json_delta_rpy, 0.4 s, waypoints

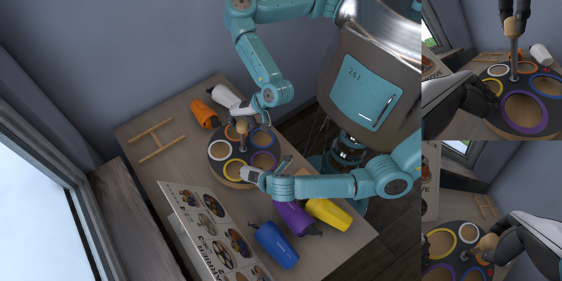R 451 -172 217, 0 0 -100, 50 -86 0, 33, tips 10 22 124, 22 69 125, 5 71 125. L 479 -70 82, -37 -34 -87, -66 75 -1, 0, tips 14 -38 123, 22 -47 125, 5 -47 123. Base. Camera 768 298 1015, -21 -51 -83, -83 54 -12

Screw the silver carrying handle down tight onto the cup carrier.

{"right": {"position": {"x": -0.6, "y": -1.6, "z": -0.1}, "rotation": {"roll": -0.2, "pitch": 0.2, "yaw": -23.9}, "grip": 0.18, "thumb": {"thumb_x": 13.7, "thumb_y": 34.2, "thumb_z": -12.2}, "index": {"index_x": -2.2, "index_y": -22.6, "index_z": -7.8}, "middle": {"middle_x": 0.1, "middle_y": -10.2, "middle_z": -3.0}}, "left": {"position": {"x": -1.0, "y": 1.4, "z": -4.3}, "rotation": {"roll": 0.3, "pitch": 0.2, "yaw": 0.0}, "thumb": {"thumb_x": 0.3, "thumb_y": -3.3, "thumb_z": -1.4}, "index": {"index_x": 0.6, "index_y": -2.5, "index_z": 0.1}, "middle": {"middle_x": -0.7, "middle_y": -2.2, "middle_z": 1.6}}, "base": {"forward": -0.1, "left": -0.1, "turn_left": 0.0}}
